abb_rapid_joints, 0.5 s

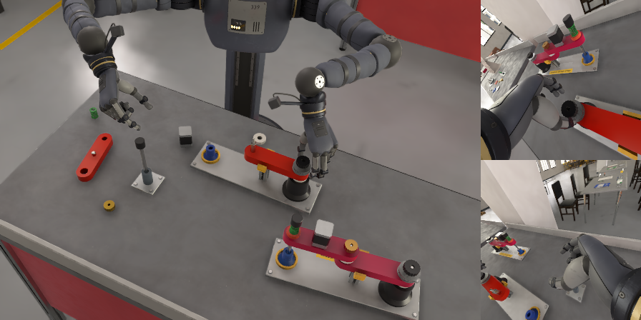R joints 98 60 -83 90 100 -45 56, 650 -228 262, 13 76 -64, 98 -17 0, 40, tips 15 9 124, 15 84 126, 6 44 75, -10 40 66, -21 39 60. L joints 95 36 -85 86 58 -87 73, 660 209 147, 0 -1 -100, -91 -42 0, 58, tips 22 -6 125, 23 -79 125, 6 -80 125, -10 -40 66, -22 -39 59. Torso joints 591. Base. Camera 1448 41 1077, -64 -1 -77, -8 100 5
T_ROB_R: MoveAbsJ [97.9,59.9,-82.8,89.6,100.0,-45.1,56.3], vmax, fine, tool0;
T_ROB_R: g_MoveTo 39.8;
T_ROB_R: Set_thumb [15.1,9.2,124.4];
T_ROB_R: Set_index [15.3,84.1,125.5];
T_ROB_R: Set_middle [5.9,43.8,74.5];
T_ROB_R: Set_ring [-9.8,40.1,66.2];
T_ROB_R: Set_little [-21.4,39.5,59.6];
T_ROB_L: MoveAbsJ [95.1,36.2,-85.5,85.9,58.1,-86.9,73.5], vmax, fine, tool0;
T_ROB_L: g_MoveTo 58.4;
T_ROB_L: Set_thumb [21.7,-6.2,124.7];
T_ROB_L: Set_index [23.5,-79.4,125.2];
T_ROB_L: Set_middle [5.9,-79.7,124.9];
T_ROB_L: Set_ring [-9.8,-40.3,66.0];
T_ROB_L: Set_little [-21.6,-39.3,59.5];
Set_torso [591.0];
Set_base [0.0,0.0,0.0];

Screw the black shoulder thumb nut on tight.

T_ROB_R: MoveAbsJ [98.0,59.9,-82.8,89.7,100.0,-45.2,56.5], vmax, fine, tool0;
T_ROB_R: Set_thumb [15.2,9.9,124.5];
T_ROB_R: Set_index [15.3,84.3,125.6];
T_ROB_R: Set_middle [6.4,43.8,74.4];
T_ROB_R: Set_ring [-9.7,40.0,65.7];
T_ROB_R: Set_little [-21.0,39.7,59.7];
T_ROB_L: MoveAbsJ [95.7,29.9,-86.7,71.9,58.9,-82.2,67.3], vmax, fine, tool0;
T_ROB_L: g_MoveTo 49.7;
T_ROB_L: Set_thumb [12.7,-15.6,124.2];
T_ROB_L: Set_ring [-9.9,-40.4,65.6];
T_ROB_L: Set_little [-21.5,-39.6,59.3];
Set_torso [590.1];
Set_base [-0.1,0.0,0.1];
